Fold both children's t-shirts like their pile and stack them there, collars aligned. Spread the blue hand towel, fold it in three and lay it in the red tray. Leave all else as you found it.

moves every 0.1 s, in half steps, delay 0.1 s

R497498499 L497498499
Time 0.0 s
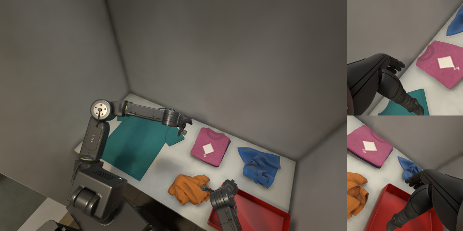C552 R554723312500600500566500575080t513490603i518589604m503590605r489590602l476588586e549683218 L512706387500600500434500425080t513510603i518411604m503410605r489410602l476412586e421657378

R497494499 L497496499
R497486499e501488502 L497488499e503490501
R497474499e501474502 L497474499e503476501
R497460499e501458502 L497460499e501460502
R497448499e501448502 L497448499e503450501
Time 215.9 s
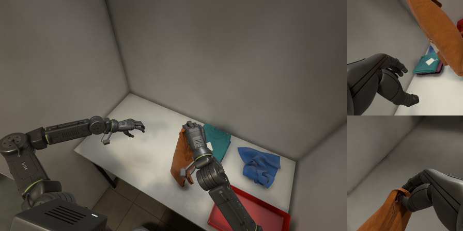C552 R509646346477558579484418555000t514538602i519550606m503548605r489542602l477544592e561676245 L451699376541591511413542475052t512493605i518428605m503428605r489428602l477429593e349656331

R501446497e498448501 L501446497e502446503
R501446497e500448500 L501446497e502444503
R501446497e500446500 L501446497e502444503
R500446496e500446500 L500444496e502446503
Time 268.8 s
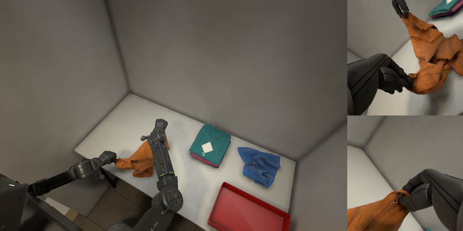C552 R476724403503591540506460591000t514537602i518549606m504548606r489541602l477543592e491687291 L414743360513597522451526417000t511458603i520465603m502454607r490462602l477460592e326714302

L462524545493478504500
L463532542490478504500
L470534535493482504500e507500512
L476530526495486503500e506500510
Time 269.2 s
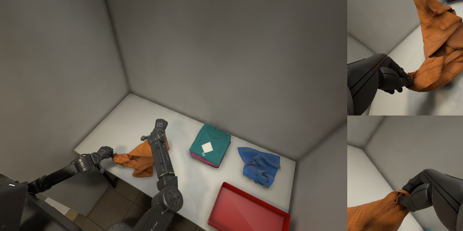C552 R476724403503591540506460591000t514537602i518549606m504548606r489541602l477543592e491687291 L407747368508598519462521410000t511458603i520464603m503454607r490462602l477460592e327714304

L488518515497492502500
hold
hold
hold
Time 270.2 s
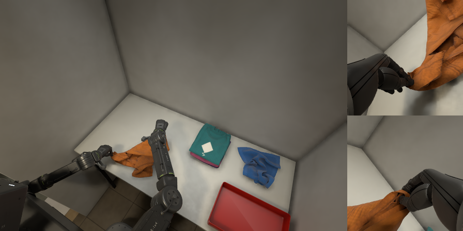C552 R477727403503591541507459591000t514537602i518549606m504548606r489541602l477543592e490689291 L404751372506598516468517407000t511457603i520464603m503454607r490462602l477460592e328714305

R513554494506506499500t501510496i499489496m500494498r500502500l500502500
R507536496504504500500t500499500i500496498m500499499r500506500l499506500
R504522495504502500500t499490502i500503499m500504499r500509500l500508500
R502516496t499491502i500501499m500502499l500505500
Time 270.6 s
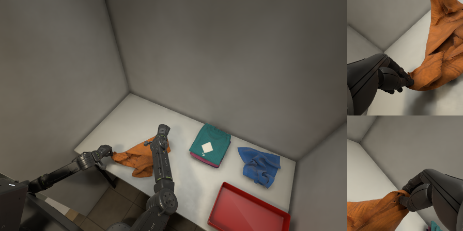C552 R480737403505590544510456589000t513537602i517549606m503549606r489544602l476545592e486693290 L404751372506598516468517407000t511457603i520464603m503454607r490462602l477460592e328714305

R501512494504500500500t499486502i500508500m500507500r501508500l500507500
R501510494t500494501i500503500m500503500r500504500l501505500
R502506496502502499500t500492500i500507500m500507500r500508500l500509500
R504504495502502499500t500499500i500502500m500502500r500503500l501504500
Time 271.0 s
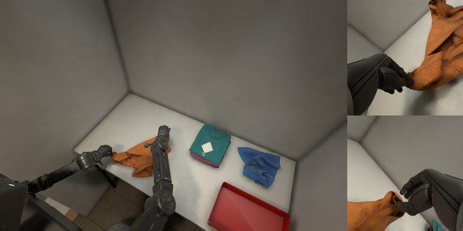C552 R480739403505589546510454588017t512524605i517554605m503554605r489553602l476554592e484695289 L404751372506598516468517407000t511457603i520464603m503454607r490462602l477460592e328714305

R506496494500502500500t500494500i500507500m500507500r500507500l500508500
R507482489498504501500t500498500i500502500m500502500r500503500l500503500
R512446478491506501500t500493500i500507500m500507500r500507500l500507500e548484486
R520414464485506502500t500498500i500502500m500502500r500502500l500502500
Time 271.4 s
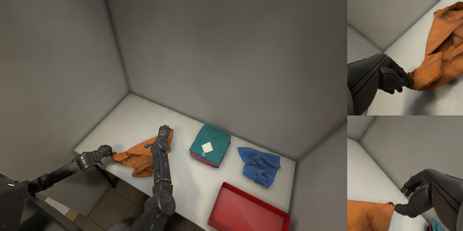C552 R481739402506589546511454588027t512519605i517560605m503560605r489560602l477562592e485695289 L404751372506598516468517407000t511457603i520464603m503454607r490462602l477460592e328714305

R525406449480504503500t500493500i500506500m500506500r500506500l500506500
R526420436480502503500t500493500i500507500m500507500r500507500l500506500
R531440424483500503500
R535452412485500502500
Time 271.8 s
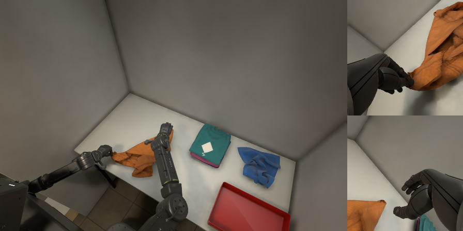C552 R485726395506593537515462591040t512513605i517566605m503566605r489566602l477568592e497691284 L404751372506598516468517407000t511457603i520464603m503454607r490462602l477460592e328714305

R539462400488500503500
R539468393488500503500
R536476388488500503500l500501500
R533482387487500501500e561482417
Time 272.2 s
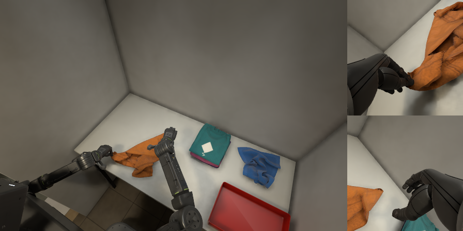C552 R491719379505595530515469594047t512510605i517569605m503569605r489570602l477570592e510690272 L404751372506598516468517407000t511457603i520464603m503454607r490462602l477460592e328714305

R527490389487498501500
R520498393487498501500
R514508394488496503500 L499500498
R510516395488492503500
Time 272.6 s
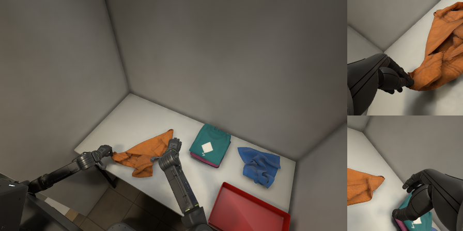C552 R496716361504597524515476596047t512510605i517569605m503569605r489570602l477571592e519687258 L404751372506598516468517407000t511457603i520464603m503454607r490462602l477460592e328714305

R506524393488490503500
R503530395487488501500
R497530408489490502500
R496526429491492501500
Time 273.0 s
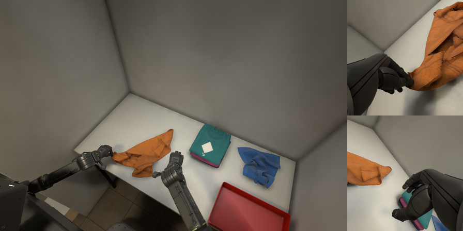C552 R497719345502598518512481598047t512510605i517569605m503569605r489570602l477571592e524685243 L404752372506598516468517407000t511457603i520464603m503454607r490462602l477460592e328714305

R496516455
hold
hold
hold
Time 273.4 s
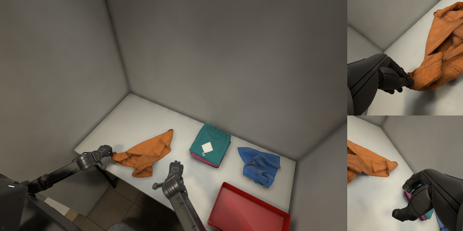C552 R497724333501599514507486599047t512510605i517569605m503569605r489570602l477571592e526683235 L404751372506598516468517407000t511457603i520464603m503454607r490462602l477460592e328714305

hold
R499500498
hold
R497502499
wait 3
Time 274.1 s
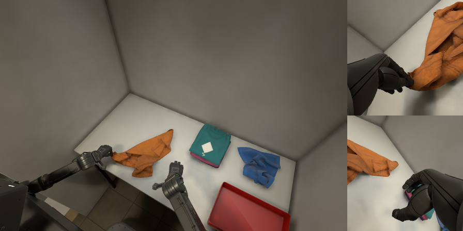C552 R496724333501599514507486599047t512510605i517569605m503569605r489570602l477571592e526684235 L404752372506598516468517407000t511457603i520464603m503454607r490462602l477460592e328714305

R497500499500494500500
R494500499500486500500
R491502501500476500500
R485504502500468500500i500499500m500499500r500499500l500499500
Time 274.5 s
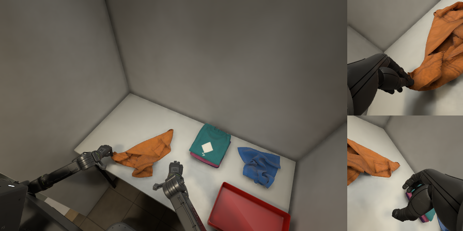C552 R496724333500599514503486599047t512510605i517569605m503569605r489570602l477571592e526683235 L404752372506598516468517407000t511457603i520464603m503454607r490462602l477460592e328714305

R482506504500464500500
R482508504500462500500
R480510506498462501500
R478510507498462501500t500501500e505486523
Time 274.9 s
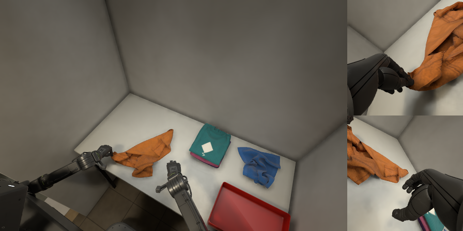C552 R493726334498599513482487597046t512510605i517568605m503568605r489569602l477570592e527682236 L404752372506598516468517407000t511457603i520464603m503454607r490462602l477460592e328714305

R475512506497462499500
R475512506499462498500
R475514506499462498500
R474514507500462500500r500499500l500499500
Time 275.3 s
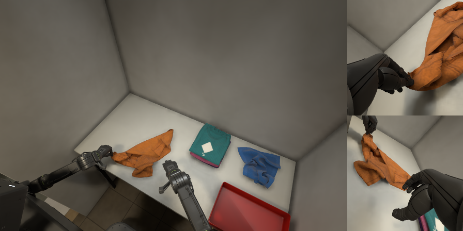C552 R489728336495599511460488591045t512510605i517568605m503568605r489569602l477570592e527680240 L404752372506598516468517407000t511457603i520464603m503454607r490462602l477460592e328714305

R472518508498462501500i500499500m500499500
R473518510497462499500m501500500
R470518509499462498500t501505500i500497500m500499500
R470518509499462498500t500501500i500499500m500499500r500499500
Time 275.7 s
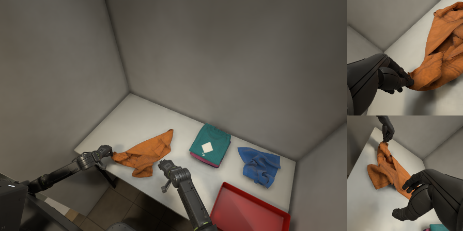C552 R485731337493599509440489580045t512511605i517568605m504568605r489568602l477569592e526681246 L404751372506598516468517407000t511457603i520464603m503454607r490462602l477460592e328714305

R470520509499462498500t500504500i500498500m500498500l500499500
R470520509499462498500t500500499i500500501m499500500
R469520510499462498500t500499500m500499500
R466520510499462498500t500499500m500499500r500499500
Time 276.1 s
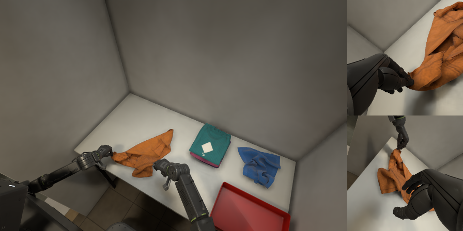C552 R480735339493600506424490564040t513514604i517566606m503567605r489567602l477568592e524683252 L404751372506598516468517407000t511457603i520464603m503454607r490462602l477460592e328714305

R462522512498460497500i500499499
R458524512498458497500i500498499r500498500l500499500
R455528514498456497500t500501500m500499500
R451530516500454496500i501500500m500499500
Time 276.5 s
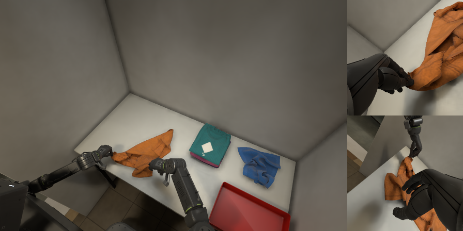C552 R473739341493600503410492544040t512513604i517565605m503566605r489566602l477568592e519686260 L404752372506598516468517407000t511457603i520464603m503454607r490462602l477460592e328714305

R450532517500456496500t500505500i500498500m500499500r500499500l500499500
R450534517500458496500t500502500i500499500m500499500r500499500
R453534515500462496500t500504500i500498500m500499500l500499500
R458536512500464496500t500499500i500500501
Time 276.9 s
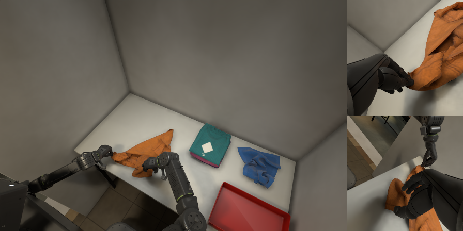C552 R466744344494600501403494522036t513516604i518564605m503565605r489565602l477567592e511689271 L404752372506598516468517407000t511457603i520464603m503454607r490462602l477460592e328714305

R469538510501472497500
R476538508501478497500e460506537
R484540505502484499500i500500499e465506531
R490540504502486499500
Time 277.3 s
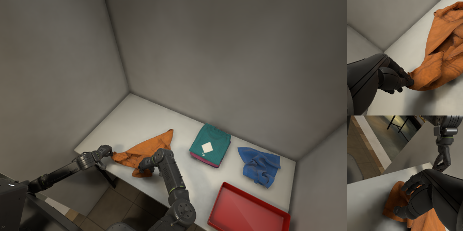C552 R459752347496600500400496502036t512515604i518564606m503564605r489564602l477567592e503691279 L404752372506598516468517407000t511457603i520464603m503454607r490462602l477460592e328714305

R492544503500490500500
R496546500500492500500
R497540502500494500500
R500530500
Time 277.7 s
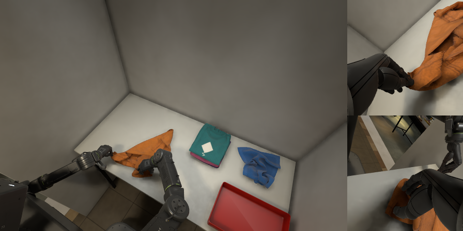C552 R458760348496600500400496496036t512515604i518564605m503564605r489564602l477567592e497692283 L404752372506598516468517407000t511457603i520464603m503454607r490462602l477460592e328714305

R502518499
hold
R501500497
hold
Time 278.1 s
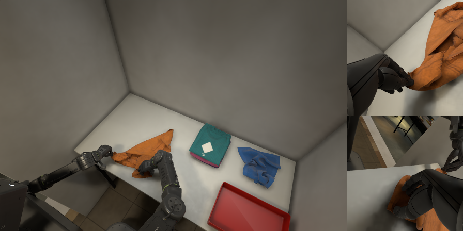C552 R458763348496600500400496495036t512515604i518564605m503564605r489564602l477567592e494694284 L404752372506598516468517407000t511457603i520464603m503454607r490462602l477460592e328714305

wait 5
R501498497
hold
hold
R499504498
R499510498
R497514499
R497514502501500497500
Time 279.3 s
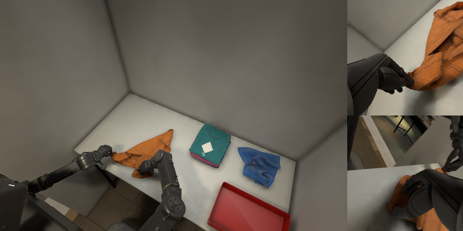C552 R458763348496600500400496495036t512515604i518564605m503564605r489564602l477567592e494694284 L404752372506598516468517407000t511457603i520464603m503454607r490462602l477460592e328714305

R497514502
R496514500
hold
hold
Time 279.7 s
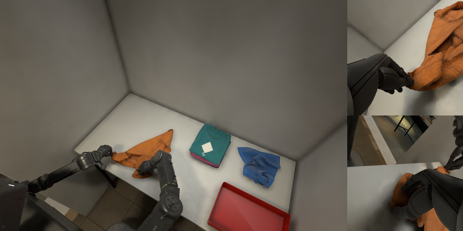C552 R458766348497600500400497495036t512515604i518564605m503564605r489564602l477567592e491695285 L404752372506598516468517407000t511457603i520464603m503454607r490462602l477460592e328714305

hold
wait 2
R499504498t500503500r500497500l500496500
R496504498t501509499i500496500m500498500r500495500l500494500
Rt501517497i500492499m500496499
